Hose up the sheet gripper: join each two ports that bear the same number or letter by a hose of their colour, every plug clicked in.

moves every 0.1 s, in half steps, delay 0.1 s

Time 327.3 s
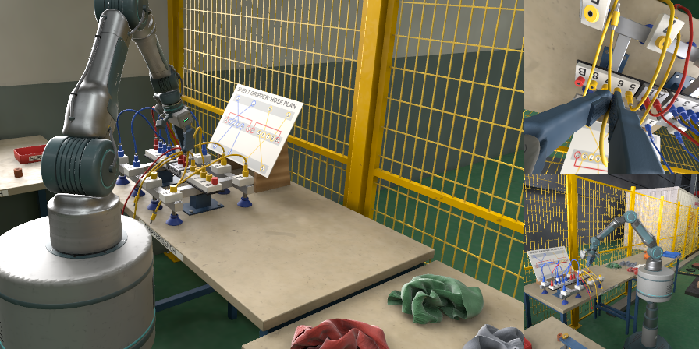C520 R436629666523595522437497578003e414511575

R397496453489504513500
R401516448491504514500
R403530447492502513500
R411546445491502511500
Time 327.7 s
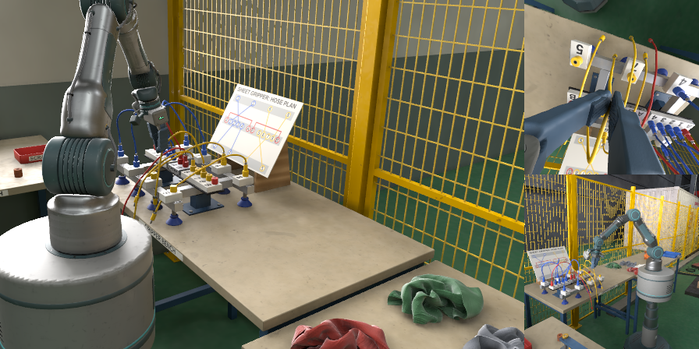C520 R416629656515598515439497579003e406508571

R419558450489502513500
R435576458489502513500
R452590468493502510500
R475600479
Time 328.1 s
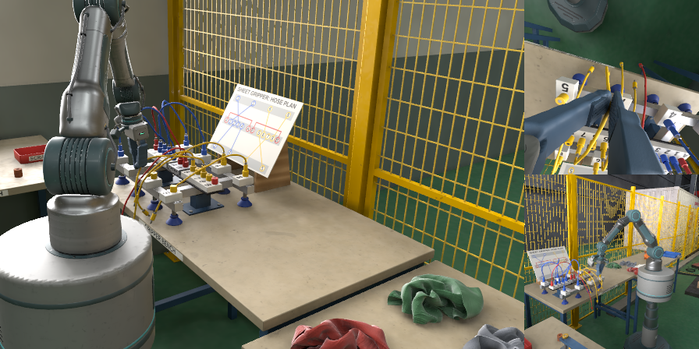C520 R402642648508599508440498580003e401509574

R491604491
R504606499
R511604505
R512586503
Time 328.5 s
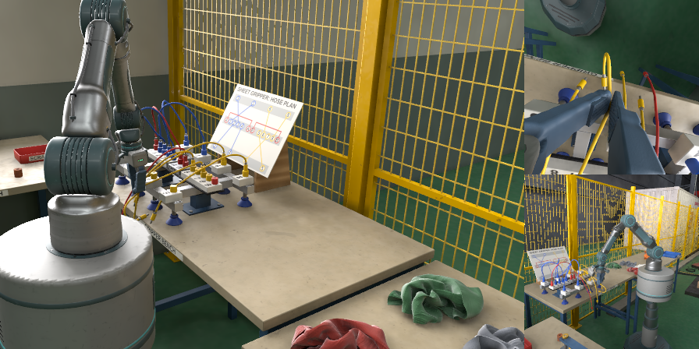C520 R401663647507600507441498581003e400520585

R508562501
R502534496
R497516492498500501500
hold
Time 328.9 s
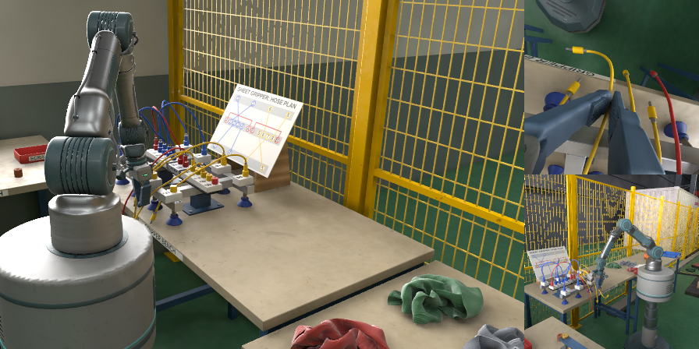C520 R404673649507599508441497581003e401528592

hold
hold
hold
hold
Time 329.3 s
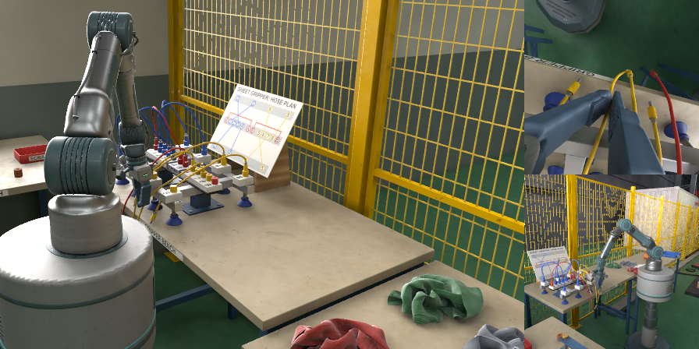C520 R404673649507599508441498581003e402529592

hold
hold
hold
hold
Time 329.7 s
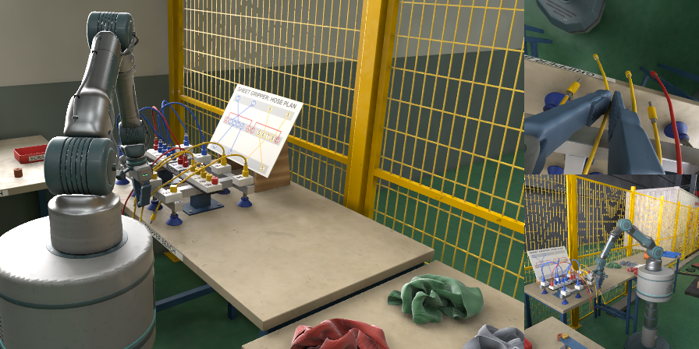C520 R404673649507599508441498581003e402529592

hold
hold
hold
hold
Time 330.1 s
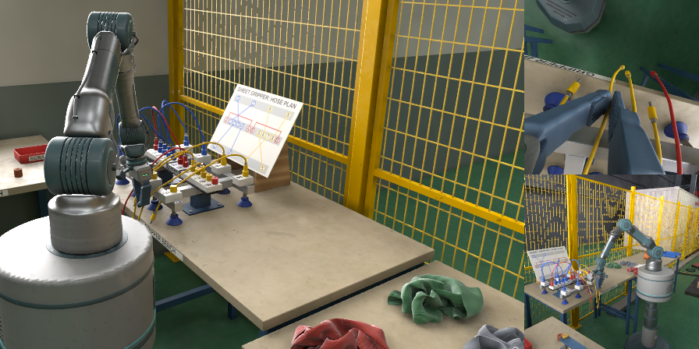C520 R404673649507599508441498581003e402529592

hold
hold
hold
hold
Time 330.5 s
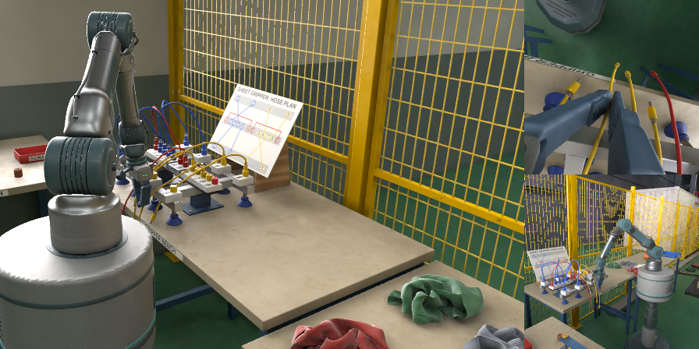C520 R404673649507599508441498581003e402529592

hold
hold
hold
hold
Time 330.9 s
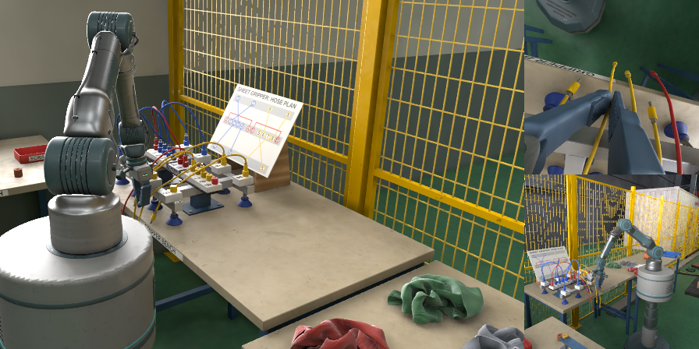C520 R404673649507599508441498581003e402529592

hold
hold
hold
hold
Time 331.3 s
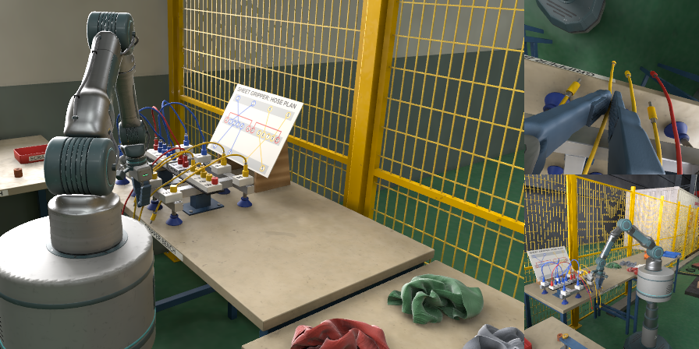C520 R404673649507599508441498581003e402529592

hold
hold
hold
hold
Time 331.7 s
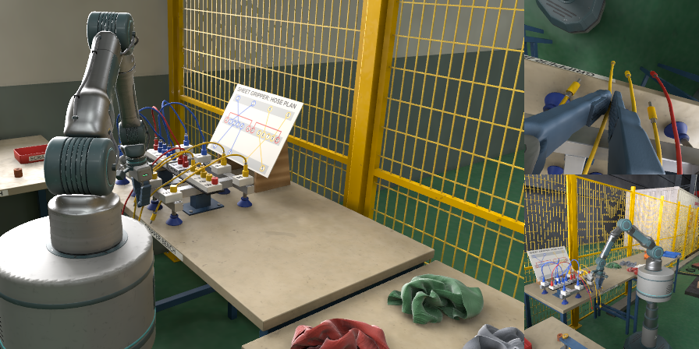C520 R404673649507599508441498581003e402529592

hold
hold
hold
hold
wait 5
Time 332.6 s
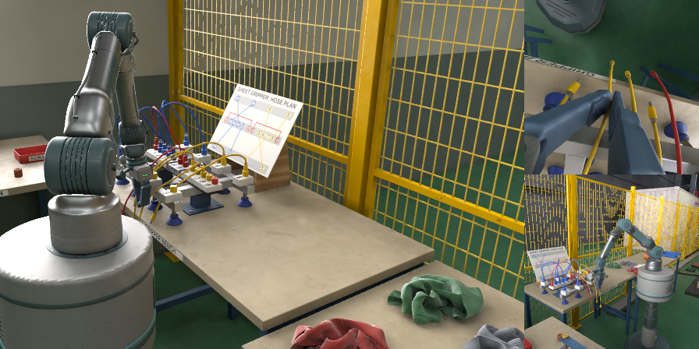C520 R404673649507599508441498581003e402529592

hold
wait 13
R494508492498500501521
hold
hold
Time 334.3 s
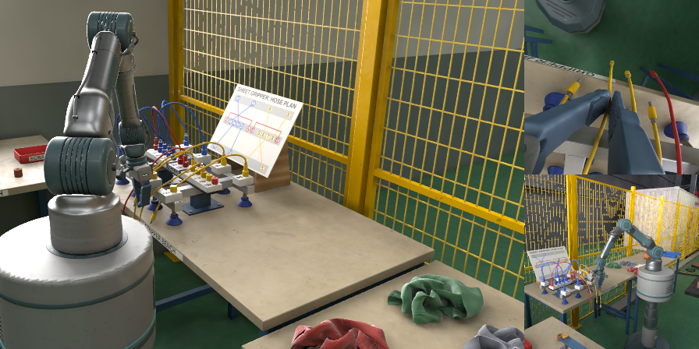C520 R403674648507600507441498581010e402529592

R499498498
hold
R494484492502500499500
R481468484
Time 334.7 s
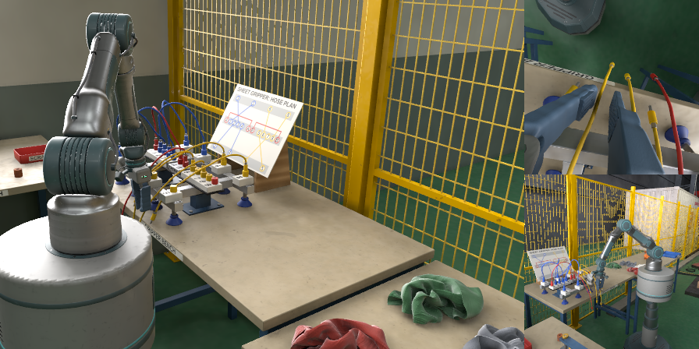C520 R403675648506600507441498581024e401529593

R471444477
R470426472500498497500
R482416471
R497410475501500494500
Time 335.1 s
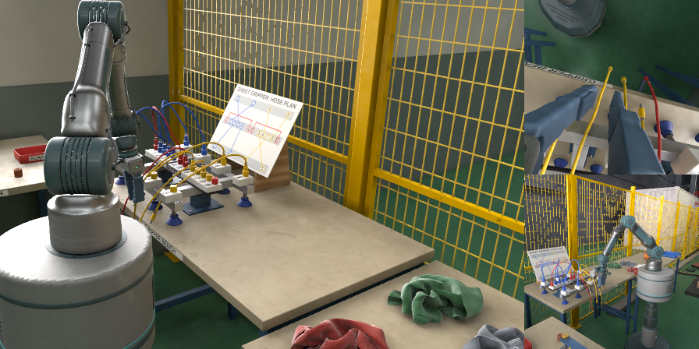C520 R398663643508599508440498580024e399521586

R514410482
R531412488500500497500
R547418493500498497500
R556424496
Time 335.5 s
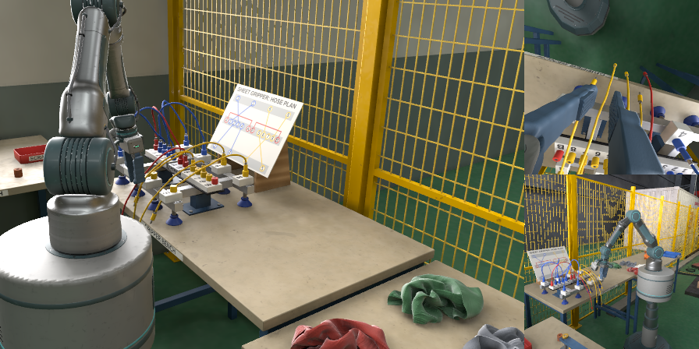C520 R402646641510599509440499580024e400510574

R559436497499500496500
R558446498
R542462500500500497500
hold
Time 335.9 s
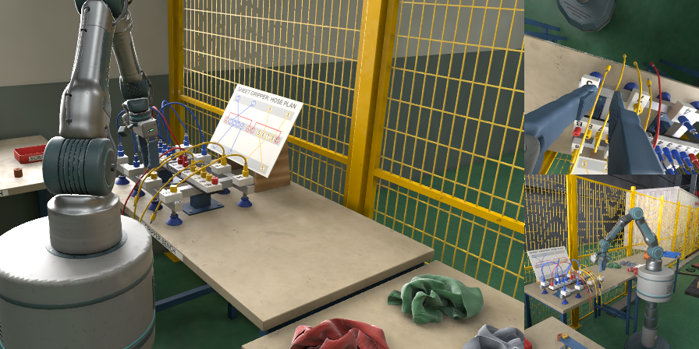C520 R414634641512599509440500580024e405504566

R503494498
hold
hold
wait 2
R499498496
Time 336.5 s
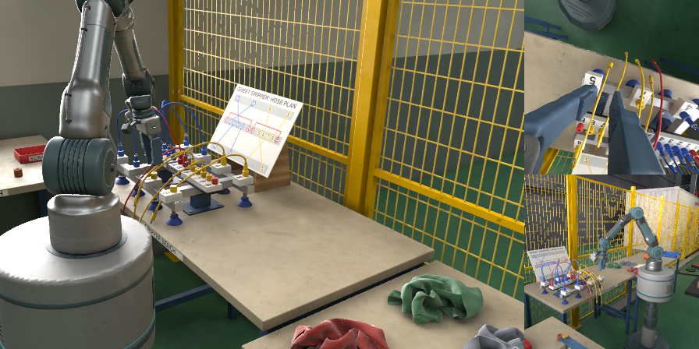C520 R415633641512599509440500580024e406504565

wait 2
R496500495
R486522488500500503500
R474552477499498506500
R464582467498500511500
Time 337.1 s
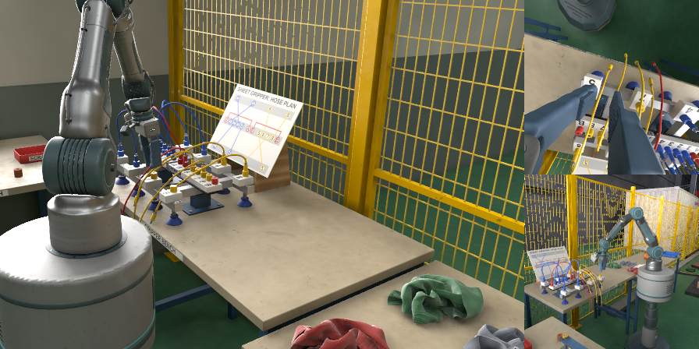C520 R413636640511599509440499580024e406504566

R459600463499500513500
R467610467499502513500
R479610478500502510500
R499594496
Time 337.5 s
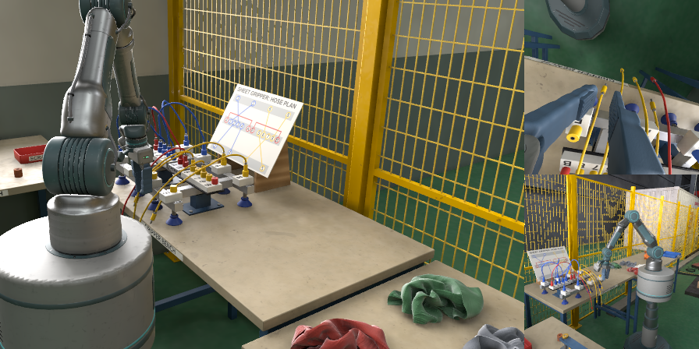C520 R407654634504600508440496580024e405510575

R515572511
R522548516
R518532512
R509514506
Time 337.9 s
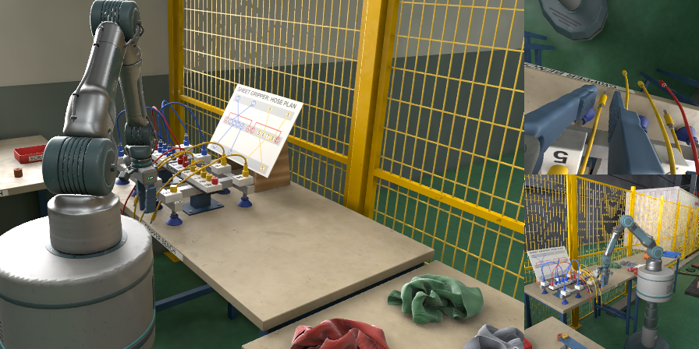C520 R409670635502600507441495581024e407521586

R503504500
hold
hold
R499506498504496505500
R502516499509492509500
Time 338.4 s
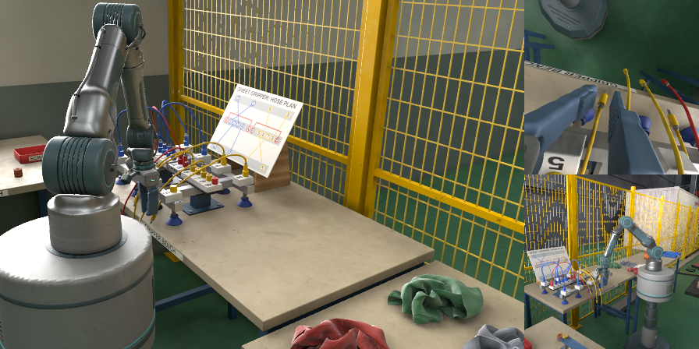C520 R410672636502600508441495581024e408523588

R504522499511490512500
R507518500510490510495
R506510498507494507500
R506502495
